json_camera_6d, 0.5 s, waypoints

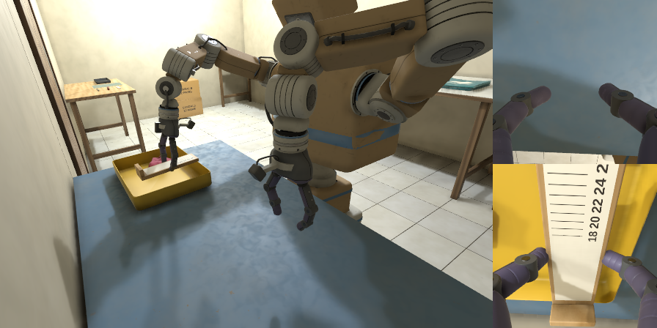R -252 -2 867, -11 94 32, 58 32 -75, 49, tips 0 -33 146, 0 33 146. L 84 103 534, 5 90 44, -62 -31 72, 46, tips 0 31 146, 0 -31 146. Base. Camera 450, -5 -90 -43
{"right": {"position": [-0.252, -0.002, 0.867], "rotation": [0.807, -0.105, 0.581, 0.580, 0.323, -0.748], "gripper": 0.049, "thumb": [0.000, -0.033, 0.146], "index": [0.000, 0.033, 0.146]}, "left": {"position": [0.084, 0.103, 0.534], "rotation": [-0.781, 0.309, -0.543, -0.622, -0.314, 0.717], "gripper": 0.046, "thumb": [0.000, 0.031, 0.146], "index": [0.000, -0.031, 0.146]}, "base": [0.000, 0.000, 0.000]}

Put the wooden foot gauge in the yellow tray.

{"right": {"position": [-0.257, -0.003, 0.868], "rotation": [0.819, -0.085, 0.567, 0.560, 0.332, -0.759], "gripper": 0.035, "thumb": [0.000, -0.007, 0.138], "index": [0.000, -0.005, 0.132]}, "left": {"position": [0.084, 0.103, 0.534], "rotation": [-0.781, 0.309, -0.543, -0.622, -0.314, 0.717], "gripper": 0.046, "thumb": [0.000, 0.031, 0.146], "index": [0.000, -0.031, 0.146]}, "base": [0.000, 0.000, 0.000]}
